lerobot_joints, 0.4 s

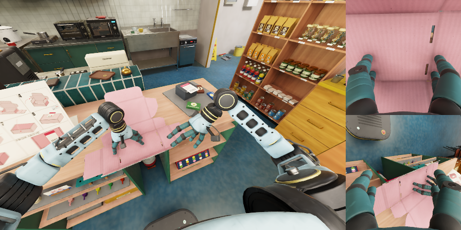R joints 14 52 -7 131 95 -93 -42, 353 -156 981, -3 62 -79, -3 79 62, 112, tips 19 -66 131, 19 65 131, -19 66 131, -19 -66 131. L joints 62 24 -67 90 64 -99 -29, 488 79 875, 1 0 -100, -6 100 0, 112, tips 19 66 131, 19 -66 132, -19 -66 131, -19 66 131. Torso joints 684. Base. Head -20 45. Camera 128 -29 1387, 66 -24 -71, -34 -94 0
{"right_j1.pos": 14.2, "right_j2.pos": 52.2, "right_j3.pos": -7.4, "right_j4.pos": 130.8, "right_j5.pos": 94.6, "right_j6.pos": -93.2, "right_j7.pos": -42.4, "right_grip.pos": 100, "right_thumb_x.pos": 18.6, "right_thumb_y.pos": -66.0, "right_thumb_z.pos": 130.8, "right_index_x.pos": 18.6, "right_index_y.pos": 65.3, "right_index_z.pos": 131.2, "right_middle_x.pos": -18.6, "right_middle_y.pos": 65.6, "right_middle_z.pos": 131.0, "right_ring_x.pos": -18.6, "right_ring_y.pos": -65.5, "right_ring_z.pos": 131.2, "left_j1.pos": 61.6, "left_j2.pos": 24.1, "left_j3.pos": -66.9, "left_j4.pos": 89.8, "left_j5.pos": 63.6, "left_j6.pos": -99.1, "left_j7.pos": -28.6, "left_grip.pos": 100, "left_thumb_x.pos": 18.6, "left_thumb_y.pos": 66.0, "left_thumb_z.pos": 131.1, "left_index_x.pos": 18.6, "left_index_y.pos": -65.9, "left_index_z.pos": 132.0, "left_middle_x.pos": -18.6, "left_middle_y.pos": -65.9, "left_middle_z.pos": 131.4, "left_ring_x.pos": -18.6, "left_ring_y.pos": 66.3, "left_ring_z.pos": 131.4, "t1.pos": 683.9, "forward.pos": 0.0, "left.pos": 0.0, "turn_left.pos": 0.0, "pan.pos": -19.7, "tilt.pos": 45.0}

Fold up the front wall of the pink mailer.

{"right_j1.pos": 30.3, "right_j2.pos": 45.8, "right_j3.pos": -26.3, "right_j4.pos": 135.2, "right_j5.pos": 78.7, "right_j6.pos": -97.6, "right_j7.pos": -26.8, "right_grip.pos": 81, "right_thumb_x.pos": 18.6, "right_thumb_y.pos": -54.3, "right_thumb_z.pos": 132.4, "right_index_x.pos": 18.6, "right_index_y.pos": 53.6, "right_index_z.pos": 132.8, "right_middle_x.pos": -18.6, "right_middle_y.pos": 53.2, "right_middle_z.pos": 132.6, "right_ring_x.pos": -18.6, "right_ring_y.pos": -53.2, "right_ring_z.pos": 132.8, "left_j1.pos": 62.9, "left_j2.pos": 23.0, "left_j3.pos": -66.3, "left_j4.pos": 86.7, "left_j5.pos": 64.2, "left_j6.pos": -99.9, "left_j7.pos": -29.0, "left_grip.pos": 98, "left_thumb_x.pos": 18.6, "left_thumb_y.pos": 64.8, "left_thumb_z.pos": 131.7, "left_index_x.pos": 18.6, "left_index_y.pos": -61.0, "left_index_z.pos": 133.0, "left_middle_x.pos": -18.6, "left_middle_y.pos": -65.0, "left_middle_z.pos": 131.5, "left_ring_x.pos": -18.6, "left_ring_y.pos": 62.4, "left_ring_z.pos": 132.1, "t1.pos": 683.6, "forward.pos": -0.1, "left.pos": -0.2, "turn_left.pos": 0.0, "pan.pos": -19.6, "tilt.pos": 45.0}
